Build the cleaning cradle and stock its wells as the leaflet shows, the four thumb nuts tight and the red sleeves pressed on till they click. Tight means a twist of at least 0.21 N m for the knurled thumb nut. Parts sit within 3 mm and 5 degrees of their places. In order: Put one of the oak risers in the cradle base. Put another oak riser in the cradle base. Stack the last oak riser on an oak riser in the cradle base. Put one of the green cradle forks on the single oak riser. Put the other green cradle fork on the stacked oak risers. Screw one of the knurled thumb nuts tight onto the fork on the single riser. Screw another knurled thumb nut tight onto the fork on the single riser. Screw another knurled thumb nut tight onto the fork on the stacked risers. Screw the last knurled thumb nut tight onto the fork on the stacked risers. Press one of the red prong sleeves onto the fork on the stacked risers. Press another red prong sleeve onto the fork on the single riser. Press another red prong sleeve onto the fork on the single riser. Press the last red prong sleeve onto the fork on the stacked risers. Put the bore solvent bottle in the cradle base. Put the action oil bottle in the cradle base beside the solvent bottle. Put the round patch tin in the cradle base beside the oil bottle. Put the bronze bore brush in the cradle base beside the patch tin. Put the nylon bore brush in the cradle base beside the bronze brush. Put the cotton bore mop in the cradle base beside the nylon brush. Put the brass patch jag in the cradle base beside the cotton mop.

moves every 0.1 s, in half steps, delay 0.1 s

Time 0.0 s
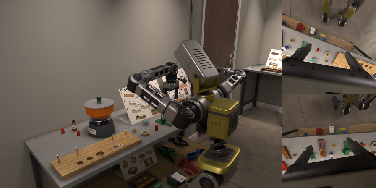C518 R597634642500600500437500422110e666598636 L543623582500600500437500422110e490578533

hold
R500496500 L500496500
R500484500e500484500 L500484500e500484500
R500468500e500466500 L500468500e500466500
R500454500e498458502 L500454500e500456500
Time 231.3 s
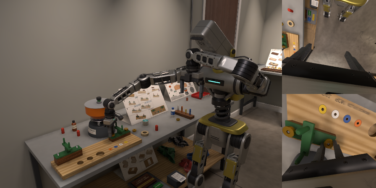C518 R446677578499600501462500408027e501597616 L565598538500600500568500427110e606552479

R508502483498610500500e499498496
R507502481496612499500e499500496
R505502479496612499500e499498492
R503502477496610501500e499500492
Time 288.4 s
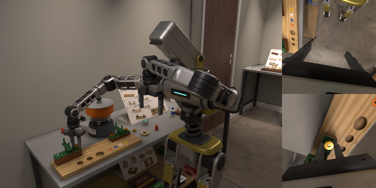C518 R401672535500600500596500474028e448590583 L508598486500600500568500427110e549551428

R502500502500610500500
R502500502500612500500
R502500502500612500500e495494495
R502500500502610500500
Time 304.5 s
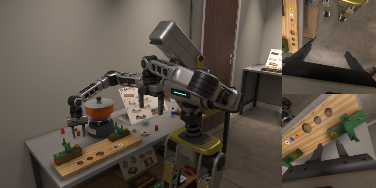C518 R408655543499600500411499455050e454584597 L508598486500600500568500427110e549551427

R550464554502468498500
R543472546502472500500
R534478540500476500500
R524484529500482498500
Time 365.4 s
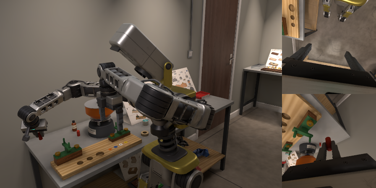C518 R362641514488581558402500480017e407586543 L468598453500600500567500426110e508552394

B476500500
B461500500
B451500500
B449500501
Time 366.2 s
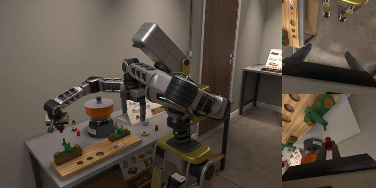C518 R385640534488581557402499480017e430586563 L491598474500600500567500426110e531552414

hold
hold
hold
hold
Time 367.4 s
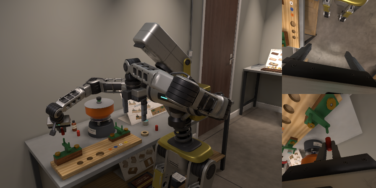C518 R385645534488581558402500480017e429588562 L490598473500600500567500426110e531552414

hold
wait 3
R498500498
hold
hold
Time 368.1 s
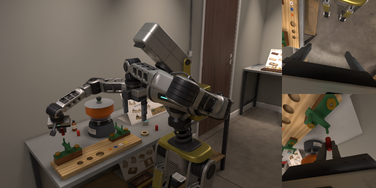C518 R385646534488581558402500480017e429588562 L490598473500600500567500426110e531552414

hold
R500510500
R502522500
R500524498
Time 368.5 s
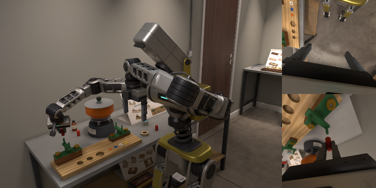C518 R385646534488581558402500480017e429588562 L491598473500600500567500426110e531552414

R500520498
R500514500
R500510500
R500506500
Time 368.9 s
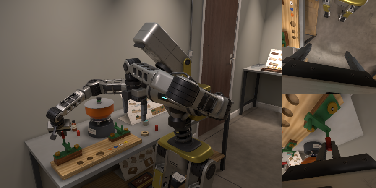C518 R385651533488581558402500480017e429590561 L490598473500600500567500426110e531552414

hold
R502504500498498498500
hold
hold
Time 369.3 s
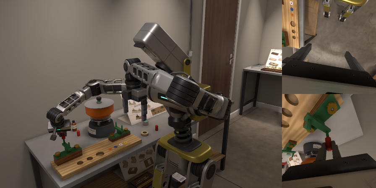C518 R385651534488581557402500479018e429590561 L491598473500600500567500426110e531552414

R502514498
R502526498
R502530498
R502526500
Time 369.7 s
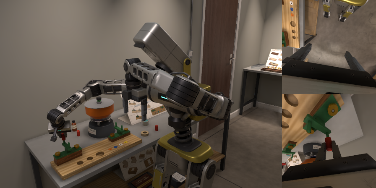C518 R385655534487581557402500479019e429592561 L490598473500600500567500426110e531552414

R502520500
R502514498
hold
hold
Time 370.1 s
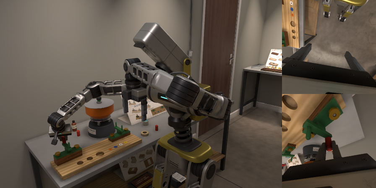C518 R385658534488581557402500479020e429593560 L490598473500600500567500426110e531552414

hold
R502500500500500500513
hold
hold
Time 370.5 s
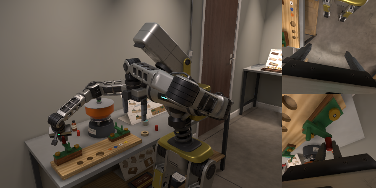C518 R385659533488581557402500479033e429593560 L490598473500600500567500426110e531552414

R500500500
hold
R500502500494500497500
R500502500485500496500
R500504500475500495500
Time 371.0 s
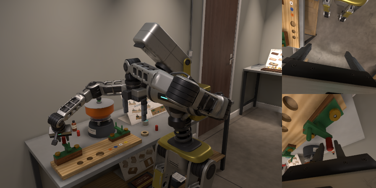C518 R385659533489583554402501479033e429593562 L490598473500600500567500426110e531552414

R500504498467500495500
R500504498463500493500
R500504498463502493500
R500504498465500493500
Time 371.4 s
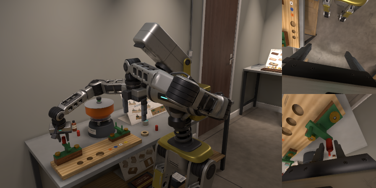C518 R385660533492593535402500479033e431592570 L490598473500600500567500426110e531552414

R499504496465500493500
R500502498469500494500
R500500500475500495500
R502500498481500497500
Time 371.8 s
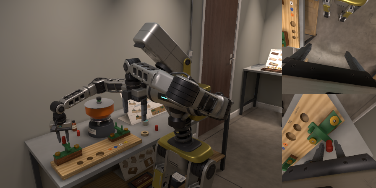C518 R385660532498599511402500479033e435592578 L490598473500600500567500426110e531552414

R500500498485500496500
hold
R500500500
hold
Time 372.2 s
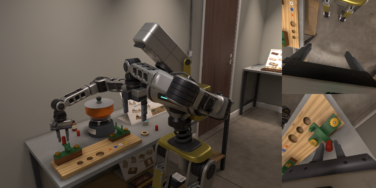C518 R385660532500600500402500479033e436591581 L490598473500600500567500426110e531552414

R500500500500500500467
hold
hold
hold
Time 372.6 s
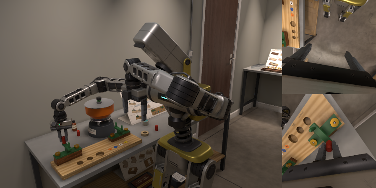C518 R385660532500600500402500479020e436591581 L490598473500600500567500426110e531552414

R500506500
R500514500
R502520500
R502528500
R502530500
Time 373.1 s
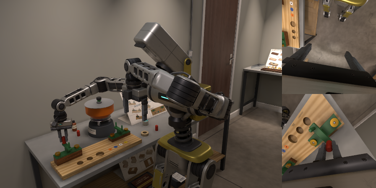C518 R385661532499600500402499480020e436592581 L491598473500600500567500426110e531552414

hold
R502524502
R502514502
R502506502e500492502
R502500502
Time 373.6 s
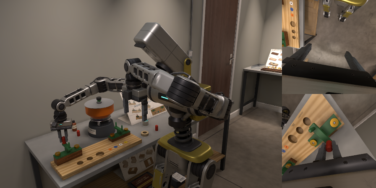C518 R385661532500600500402500480020e436592581 L491598473500600500567500426110e531552414

R502496502
hold
hold
R502496500500500500513
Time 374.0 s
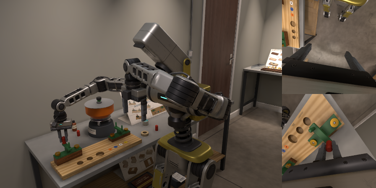C518 R385661532500600500402500479020e436591581 L490598473500600500567500426110e531552414

hold
hold
hold
R498500500
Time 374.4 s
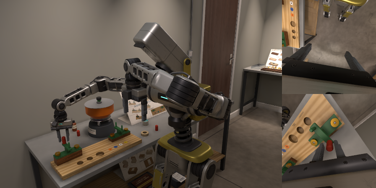C518 R385660532500600500402500479033e436590581 L490598473500600500567500426110e531552414

hold
hold
hold
R500480500
R500460502
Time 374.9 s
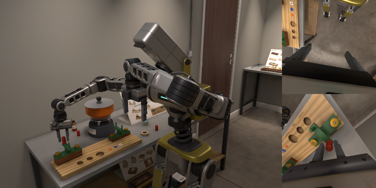C518 R385660532500600500402500479033e436590581 L490598473500600500567500426110e531552414

R501446506502500500500
R500444514504502499510
R497462537510502501500
R497488563516502502500
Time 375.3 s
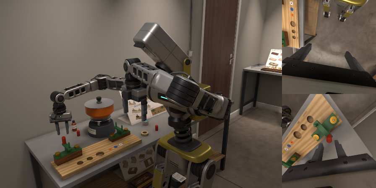C518 R385648535500600502402500480043e437588583 L490598473500600500567500426110e531552414

R496514587522504501500
R496534602527504502500
R497544605529504504500
R496544604529504504500
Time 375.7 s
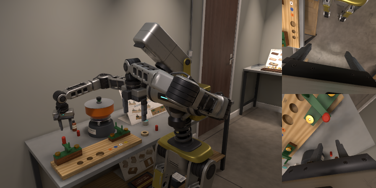C518 R384652554498598519402501483043e440588588 L490598473500600500567500426110e531552414

R496542604527504504500
R497544605527504504500
R496544604527504504500
R496542602527504504500
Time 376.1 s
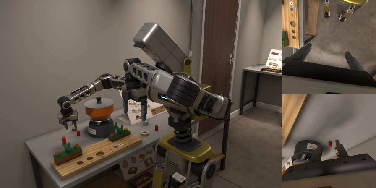C518 R383662577496592539401502486043e443589591 L491598473500600500567500426110e531552414

R497540593525502505500
R497538581523502505500
R498536561517502504500
R500536542510502503500
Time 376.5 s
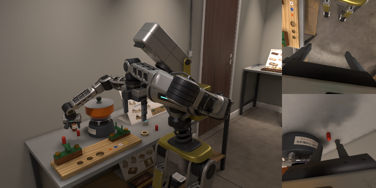C518 R382671597494583555401501489043e444591592 L491598473500600500567500426110e531552414

R499530522506500501500
R499522508
hold
R500502500
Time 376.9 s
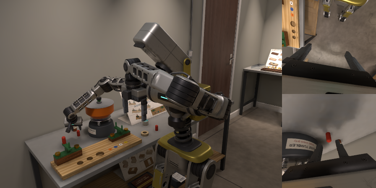C518 R382677601494581558401500489043e442593590 L490598473500600500567500426110e531552414

hold
hold
R499514508
R501528518500502500500
R499536524
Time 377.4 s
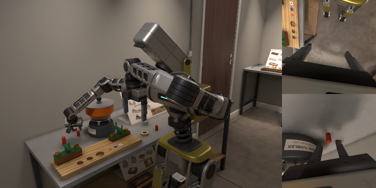C518 R382679602494581558401500489043e442594590 L491598473500600500567500426110e531552414

R498538527e490512483
R499532522502500502500
R498522516
R500518512
